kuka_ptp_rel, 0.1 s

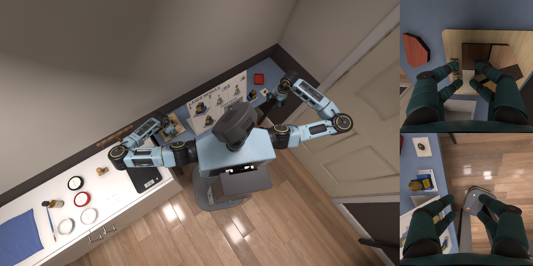R joints 55 95 -44 130 -81 96 16, 337 -353 205, 0 0 -100, -94 -35 0, 42, tips 19 -29 131, 19 29 131, -19 29 131, -19 -29 131. L joints 44 87 -69 130 -102 66 67, 330 290 29, 1 -15 -99, 92 40 -5, 27, tips 19 21 131, 19 -21 131, -19 -14 129, -19 14 129. Torso joints 679. Base. Camera -165 182 1206, 36 -6 -93, -17 -99 0

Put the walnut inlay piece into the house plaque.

R: GRIP(41.8)
L: PTP_REL {A1 -0.01, A2 0.06, A3 0.00, A4 0.00, A5 0.03, A6 -0.04, A7 -0.06}
L: GRIP(25.8)
